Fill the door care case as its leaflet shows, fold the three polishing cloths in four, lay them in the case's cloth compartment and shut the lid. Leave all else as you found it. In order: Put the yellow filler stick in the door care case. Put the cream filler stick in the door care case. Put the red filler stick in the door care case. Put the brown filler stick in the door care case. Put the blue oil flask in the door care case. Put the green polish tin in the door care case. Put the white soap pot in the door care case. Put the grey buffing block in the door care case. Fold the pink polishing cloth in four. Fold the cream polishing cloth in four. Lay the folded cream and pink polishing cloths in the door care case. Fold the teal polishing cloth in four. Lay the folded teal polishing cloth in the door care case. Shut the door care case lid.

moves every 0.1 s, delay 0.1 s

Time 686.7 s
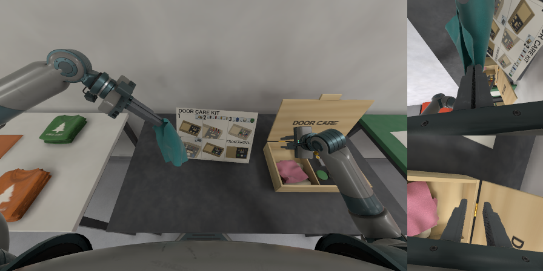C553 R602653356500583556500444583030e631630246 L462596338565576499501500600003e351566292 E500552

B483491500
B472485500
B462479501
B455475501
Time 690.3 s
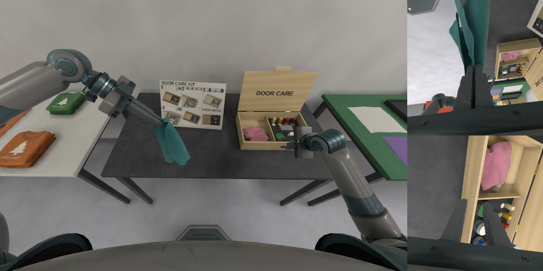C553 R602653356500583556500444583030e631630246 L462596338565576499501500600003e351566292 E500552

hold
hold
hold
hold
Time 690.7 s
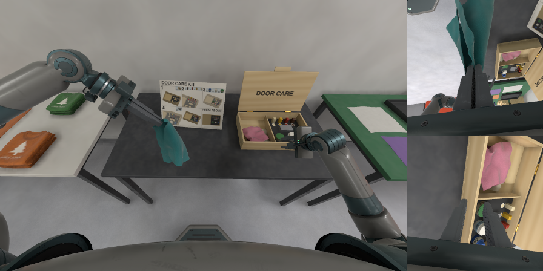C553 R602653356500583556500444583030e631630246 L462596338565576499501500600003e351566292 E500552

hold
hold
hold
hold
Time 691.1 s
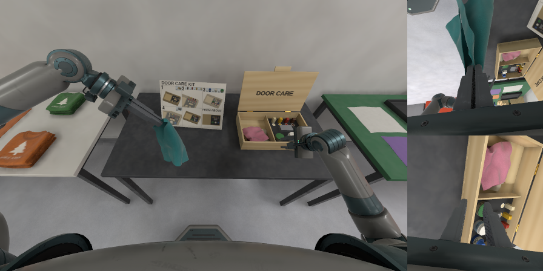C553 R602653356500583556500444583030e631630246 L462596338565576499501500600003e351566292 E500552

hold
hold
hold
hold
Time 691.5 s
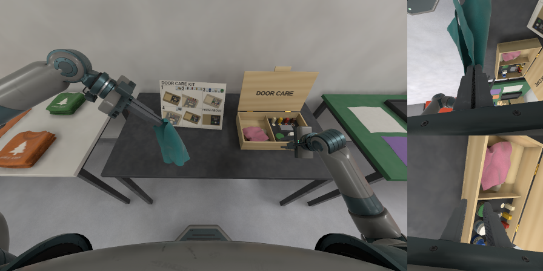C553 R602653356500583556500444583030e631630246 L462596338565576499501500600003e351566292 E500552

hold
hold
hold
hold
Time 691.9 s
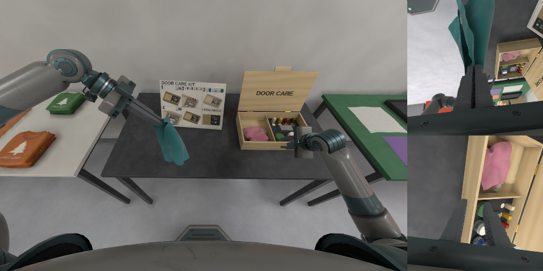C553 R602653356500583556500444583030e631630246 L462596338565576499501500600003e351566292 E500552

hold
hold
hold
hold
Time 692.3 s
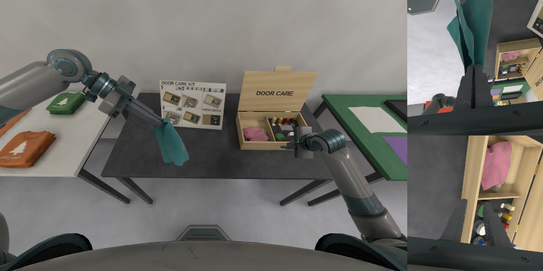C553 R602653356500583556500444583030e631630246 L462596338565576499501500600003e351566292 E500552

hold
hold
hold
hold
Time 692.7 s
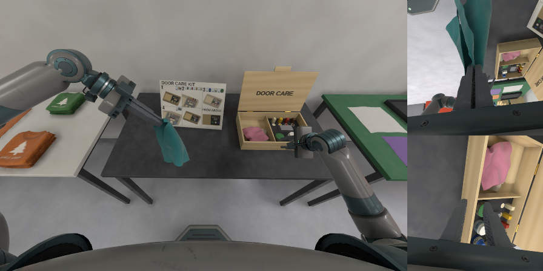C553 R602653356500583556500444583030e631630246 L462596338565576499501500600003e351566292 E500552

hold
hold
hold
hold
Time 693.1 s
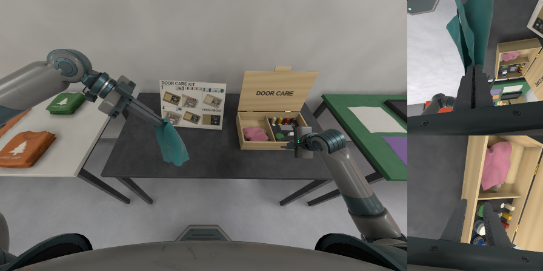C553 R602653356500583556500444583030e631630246 L462596338565576499501500600003e351566292 E500552

hold
hold
hold
hold
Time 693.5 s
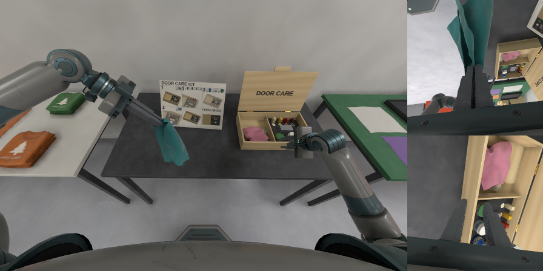C553 R602653356500583556500444583030e631630246 L462596338565576499501500600003e351566292 E500552

hold
hold
hold
hold
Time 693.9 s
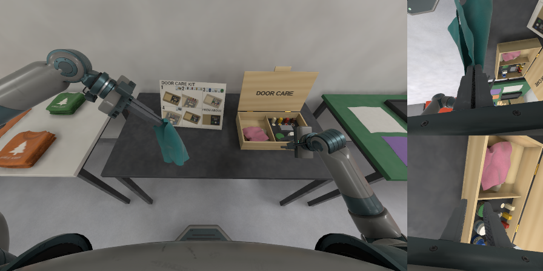C553 R602653356500583556500444583030e631630246 L462596338565576499501500600003e351566292 E500552

hold
hold
hold
hold
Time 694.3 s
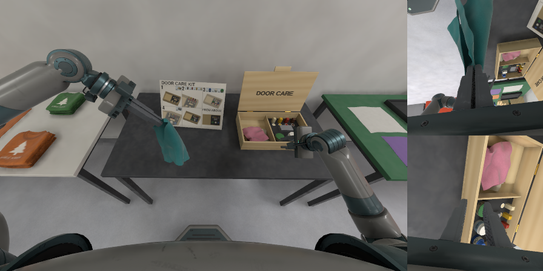C553 R602653356500583556500444583030e631630246 L462596338565576499501500600003e351566292 E500552

hold
hold
hold
hold
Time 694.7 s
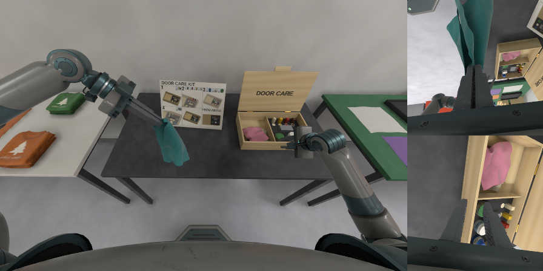C553 R602653356500583556500444583030e631630246 L462596338565576499501500600003e351566292 E500552

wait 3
R499499499501499499500 L500499499500499500500
R496499498502497498500 L501499501500498500500
R493499497503495497500 L502500502500496501500
R490499496504492496500 L503500503500493501500
R487499496505490495500 L504500504499490502500
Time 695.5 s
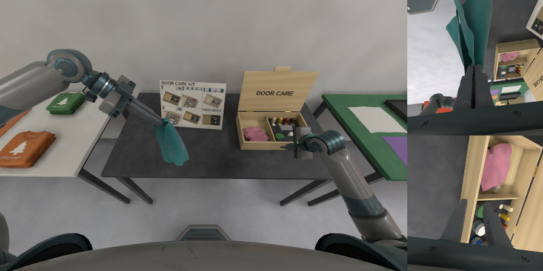C553 R601653356500582557497443582030e632630245 L462596338564577500499500600003e351566292 E500552

R484498496506488494500 L505500506499488502500
R483498495506487493500 L505500508499487502500
R483498495507487492500 L505500509499486503500
R482499495507486492500 L505500509499486503500
